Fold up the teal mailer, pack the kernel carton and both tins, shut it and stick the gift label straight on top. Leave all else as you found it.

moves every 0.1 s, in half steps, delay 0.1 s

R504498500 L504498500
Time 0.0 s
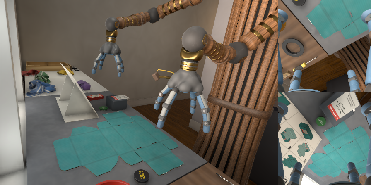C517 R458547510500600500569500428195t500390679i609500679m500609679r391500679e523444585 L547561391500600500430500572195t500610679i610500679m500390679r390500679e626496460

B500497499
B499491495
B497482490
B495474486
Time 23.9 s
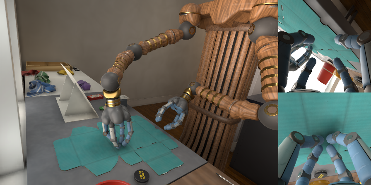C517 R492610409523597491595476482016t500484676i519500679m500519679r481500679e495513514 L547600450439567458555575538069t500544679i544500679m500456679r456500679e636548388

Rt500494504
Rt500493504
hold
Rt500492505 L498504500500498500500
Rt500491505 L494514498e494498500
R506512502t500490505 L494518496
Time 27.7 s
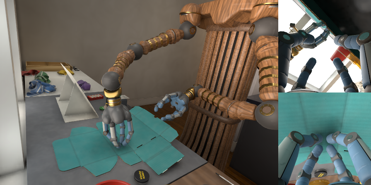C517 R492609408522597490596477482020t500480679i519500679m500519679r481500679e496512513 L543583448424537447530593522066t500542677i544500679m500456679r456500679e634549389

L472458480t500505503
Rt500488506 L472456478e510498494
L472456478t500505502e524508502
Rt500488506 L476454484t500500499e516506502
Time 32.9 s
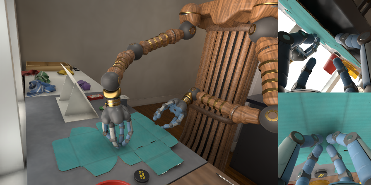C517 R492609408522597491596477482019t500481678i519500679m500519679r481500679e496512513 L544597448428548450539588528070t500546679i544500679m500456679r456500679e644554394

L500482500
Le490498498
hold
Rt500485507 L498500500498500502500
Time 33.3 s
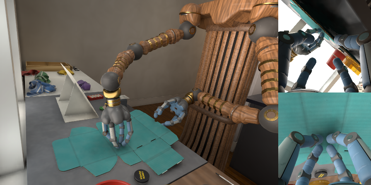C517 R492609408522597491596477482018t500482678i519500679m500519679r481500679e496512513 L544593449425542448534591524067t500543679i544500679m500456679r456500679e643554393

Lt500500501
L500498500t500501500
L498492498498500502500
L494486496496500504500
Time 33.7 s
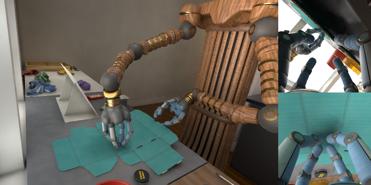C517 R492609408522597491596477482018t500482678i519500679m500519679r481500679e496512513 L544594449425541448533591524068t500543679i544500679m500456679r456500679e642554393

L494484496496498504500
L494482498496498504500
L494476496496500506500
Rt500485506 L490470494
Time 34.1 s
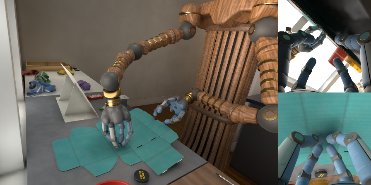C517 R492609408522597491596477482018t500482678i519500679m500519679r481500679e496512513 L542590448425538446531593522069t500545679i544500679m500456679r456500679e641554393

L490464494498500504500
L490460494496500504500
L488460492
L486460490t500499500
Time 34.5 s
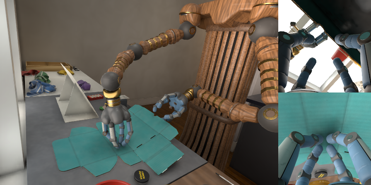C517 R492609408522597491596477482018t500482678i519500679m500519679r481500679e496512513 L540583446423535446528594520070t500545679i544500679m500456679r456500679e640552392

L484458488
L480456486
L478454486500500502500
L478454484t500498500
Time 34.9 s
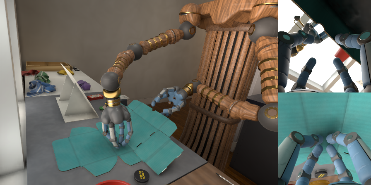C517 R492609408522597491596477482018t500482678i519500679m500519679r481500679e496512513 L537574443423534446528594520070t500546679i544500679m500456679r456500679e639551390

L476454482498500502500
L472454480498500504500t500497499
L466452478496500506500t500496499e484484486
L460450474e480482484
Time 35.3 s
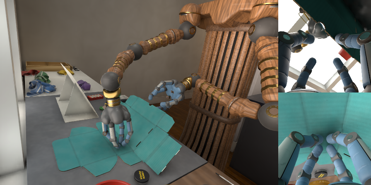C517 R492609408522597491596477482018t500482678i519500679m500519679r481500679e496512513 L532565440423534445527594519071t500546680i544500679m500456679r456500679e638550389

L452450466t500497499e482482486
Rt500484507 L444452460498500502500t500497499e482484486
L438456456496500506500e480480484
L432464452496502508500t500498499e480478482
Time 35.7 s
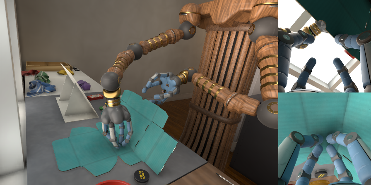C517 R492609408522597491596477482018t500482678i519500679m500519679r481500679e496512513 L520553432423531445525595518069t500544679i544500679m500456679r456500679e633546387

L430472450496502506500e482476482
L436482454496502504500e482478484
L462490472e490486490
Lt500501500e498494494
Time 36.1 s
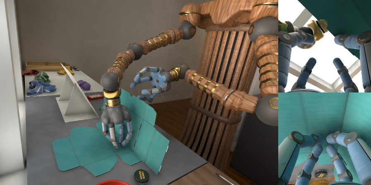C517 R492609408522597491596477482018t500482678i519500679m500519679r481500679e496512513 L505547422422527444522596515067t500543678i544500679m500456679r456500679e628542384

L502500500500500502500
hold
Rt500485506 L500504502
R504514504 L504514504502500498500t500501501
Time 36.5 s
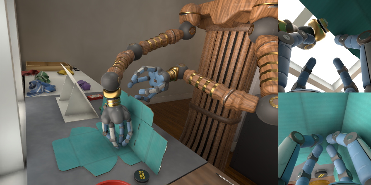C517 R492609408522597491596477482018t500481678i519500679m500519679r481500679e495512513 L504546420421526444521597515068t500543678i544500679m500456679r456500679e628541383

R502512502 L514524510504500494500
L534524524508500488500t500502501
L550524538512500482500e510514510
L560532546516500478500e510516514
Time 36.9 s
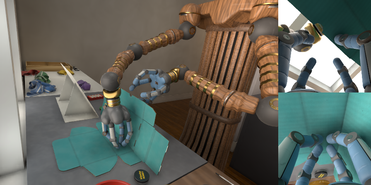C517 R492609408522597491596477482018t500482678i519500679m500519679r481500679e496512513 L508551423423532445526595518068t500544679i544500679m500456679r456500679e630543384

R502504504 L562542548518500476500
R500470508e488482506 L558550544518500474500
R496434518500500502500e470464522 L552556540518500472500
R490430548502500508500t500501500 L542556534518500474500
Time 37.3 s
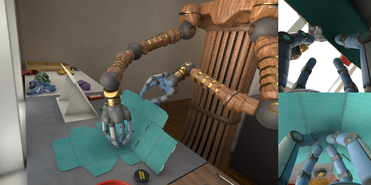C517 R492607408522597491596476482028t500472682i519500679m500519679r481500679e494511514 L521560432429551451541586530070t500545679i544500679m500456679r456500679e634548388

R486450580506498512500t500511496 L534552528516498476500
R483468596506498514500t500512495 L526540522510498484500
R481476600508498516500e466474574 L520532518
R481482600508498518500e468468570 L516526512t500499500
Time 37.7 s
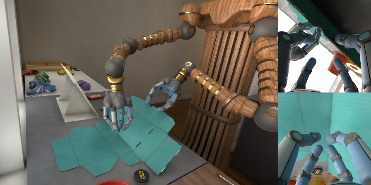C517 R489596422514599494597485482023t500477680i519500679m500519679r481500679e485505529 L529572438439566457554575538070t500545679i544500679m500456679r456500679e637553393

R483490594508498516500 L514524510500500500500
R488524576508500512500t500501500 L514526510
R494552552506500508500 L516528510
R504554530 L516532510
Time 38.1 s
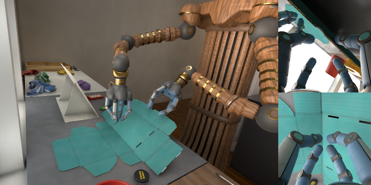C517 R484596442502600498598498483020t500480679i519500679m500519679r481500679e480501544 L532577440439566457554575538069t500544679i544500679m500456679r456500679e640553393

R510538518 L516536510e510498496
R516526512 L518542512e508498496
R516522510 L518548512
R514520510 L516556512
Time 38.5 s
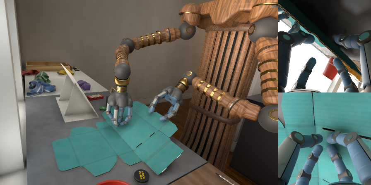C517 R486605446500600500599500483019t500481679i519500679m500519679r481500679e481506547 L535586442439567457554575538069t500544679i544500679m500456679r456500679e642553393

R512520508 L514560510
R508524506m502502501e504508494 L508554506
R506524504i502502501m502503501 L504540502t500499499
R504518504i503502502m503504502 L498510498
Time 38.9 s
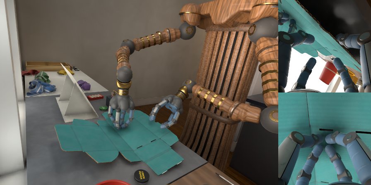C517 R488609448500600500599500483017t500481679i518498678m498517678r481500679e482507547 L538598444439566457554575538071t500546680i544500679m500456679r456500679e645554393

Ri503503502m503505502 L492482494t500497499
R504514504i504503502 L482464488t500496499
Rm504505502 L474456484t500495499
Ri505503503m505506503 L466458476t500493498
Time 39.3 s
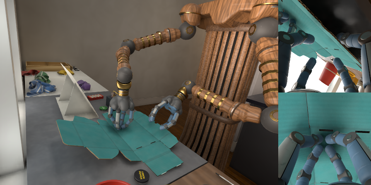C517 R488610448500600500599500483017t500481679i517499677m498517677r481500679e482508547 L537598443439567457554575538073t500548680i544500679m500456679r456500679e644554393

Ri506504504m506507504 L460466472t500492498
Rt500499500i507504504 L454476468t500491497e480490492
Rt500499500i508504504m506508504r499500500 L452486468t500491498
Ri508504505m506508505 L454498470502500500500t500491498
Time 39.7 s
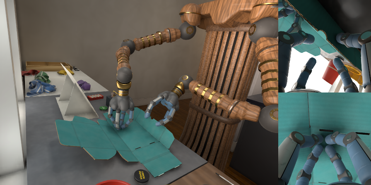C517 R488610447500600500599500483017t500481679i517499677m499517677r481500679e482508547 L528590437440567457555574539072t500548679i544500679m500456679r456500679e641553392

Ri509504505m506509505r499500501 L456506472504500498500t500491498
L462510474504500496500
Rt500499501 L468514480504500496500t500494498
Ri509501504m503508504 L476516484504500498500
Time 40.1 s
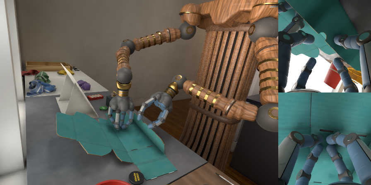C517 R488610447500600500599500483019t500481678i518501678m501519679r480499679e482508547 L520591432441569458557572540067t500543679i544500679m500456679r456500679e638552392

Rm502508504 L482514486502500498500t500497499
L490508492t500499500
Ri509500504 L498500498t500501500
L512490508498500504500t500502501e504494492
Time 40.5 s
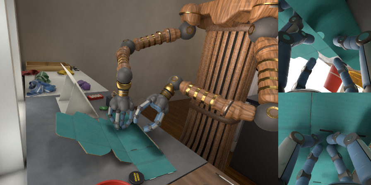C517 R488610447500600499599500483019t500481679i519502679m502519679r480499679e482508547 L515594429444572460559569542064t500540677i544500679m500456679r456500679e636552393

Rm501509504r500502501 L526480518494500508500t500502501
Ri509499504 L536476526494500510500t500503501
Ri510499504 L544474528496502506500t500503501
Rm500509503r499502500 L556458508500510498500
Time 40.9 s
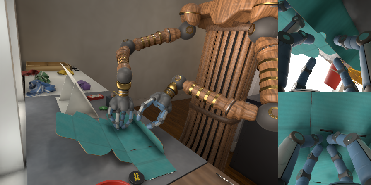C517 R487610447500600499599500483019t500481679i519502679m502519679r481499679e482508547 L519592431441569458557572540066t500542678i544500679m500456679r456500679e639552392

Ri509499504 L564442480506522488500t500501501
Ri509498504m499508503 L556456450514534476500e576430424
L542482430518542470500e592442443
L530494422518544470500e590460467
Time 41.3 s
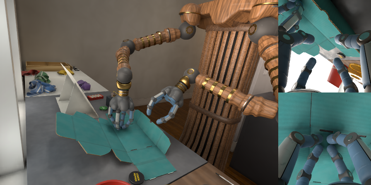C517 R488610448500600499599500483020t500481679i519501679m501520679r480501679e482508547 L532582428441575470567566533069t500545679i544500679m500456679r456500679e650543381

L526496424518544470500e568472484
Ri510498503m499507503 L524498424520544468500e540482490
L524498420522546468500e514488490
Ri509497503m498507503 L523500418522548468500e488464470
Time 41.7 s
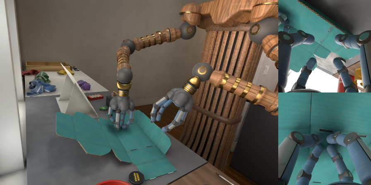C517 R488610448500600500599500483021t500480679i519501679m501520679r480501679e482508547 L537582414452588495586548518069t500545679i544500679m500456679r455500679e665536376

Rm498506503 L523500416522550468500e466434450
Rr499500500 L518496432518540474500
L510494466510520486500
Ri506498503m497506503r500499500
